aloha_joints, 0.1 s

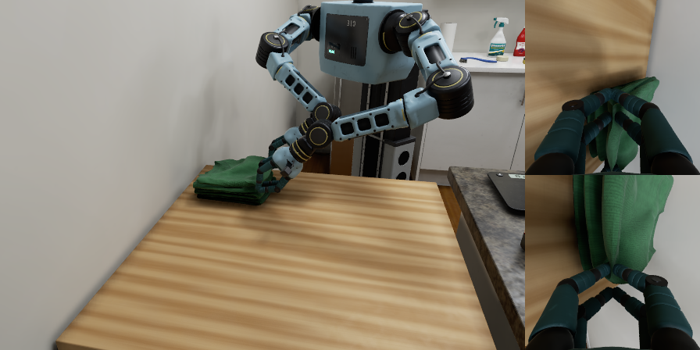R joints 79 -20 -121 76 -120 100 -32, 408 39 926, 52 -49 -70, 51 -48 71, 1, tips 19 -10 130, 19 7 130, -19 5 129, -19 -5 129. L joints 52 60 -83 105 -124 26 11, 523 160 925, 51 -49 -71, 51 -49 71, 0, tips 18 3 131, 19 -6 132, -19 -8 130, -19 10 131. Torso joints 804. Base. Camera 1028 1027 1425, -46 -78 -43, -86 51 -2
[0.911, 1.045, -1.446, 1.830, -2.161, 0.449, 0.185, 0.00, 0.018, 0.003, 0.131, 0.019, -0.006, 0.132, -0.019, -0.008, 0.130, -0.019, 0.010, 0.131, 1.373, -0.345, -2.113, 1.334, -2.096, 1.740, -0.552, 0.01, 0.019, -0.010, 0.130, 0.019, 0.007, 0.130, -0.019, 0.005, 0.129, -0.019, -0.005, 0.129, 0.804, 0.000, 0.000, 0.000]

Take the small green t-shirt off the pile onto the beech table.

[0.906, 1.049, -1.450, 1.832, -2.164, 0.443, 0.185, 0.00, 0.018, -0.016, 0.120, 0.019, 0.025, 0.112, -0.019, 0.019, 0.114, -0.019, -0.018, 0.114, 1.363, -0.355, -2.118, 1.323, -2.098, 1.738, -0.549, 0.00, 0.019, 0.006, 0.122, 0.019, -0.016, 0.116, -0.019, -0.016, 0.116, -0.019, 0.016, 0.116, 0.804, 0.000, 0.000, 0.000]
